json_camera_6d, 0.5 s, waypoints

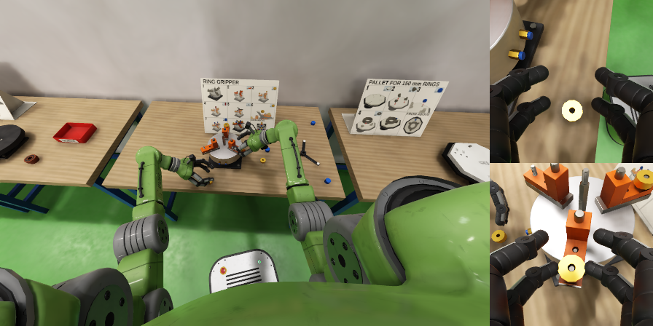R -27 -82 766, -69 12 71, 39 -76 51, 44, tips 18 -30 147, 18 30 146, -18 20 143, -18 -21 144. L -167 55 763, 74 29 60, 13 82 -56, 46, tips 18 31 147, 18 -31 147, -18 -31 147, -18 31 147. Base. Camera 736, 0 -56 -83
{"right": {"position": [-0.027, -0.082, 0.766], "rotation": [-0.605, -0.634, -0.482, 0.391, -0.764, 0.514], "gripper": 0.044, "thumb": [0.018, -0.030, 0.147], "index": [0.018, 0.030, 0.146], "middle": [-0.018, 0.020, 0.143], "ring": [-0.018, -0.021, 0.144]}, "left": {"position": [-0.167, 0.055, 0.763], "rotation": [0.656, -0.490, -0.573, 0.126, 0.821, -0.557], "gripper": 0.046, "thumb": [0.018, 0.031, 0.147], "index": [0.018, -0.031, 0.147], "middle": [-0.018, -0.031, 0.147], "ring": [-0.018, 0.031, 0.147]}, "base": [0.000, 0.000, 0.000]}

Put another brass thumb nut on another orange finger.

{"right": {"position": [-0.025, -0.083, 0.764], "rotation": [-0.611, -0.636, -0.472, 0.394, -0.761, 0.515], "gripper": 0.044, "thumb": [0.018, -0.030, 0.147], "index": [0.018, 0.030, 0.146], "middle": [-0.018, 0.026, 0.145], "ring": [-0.018, -0.025, 0.145]}, "left": {"position": [-0.167, 0.055, 0.763], "rotation": [0.657, -0.490, -0.573, 0.126, 0.821, -0.557], "gripper": 0.046, "thumb": [0.018, 0.031, 0.147], "index": [0.018, -0.031, 0.147], "middle": [-0.018, -0.031, 0.147], "ring": [-0.018, 0.031, 0.147]}, "base": [0.000, 0.000, 0.000]}
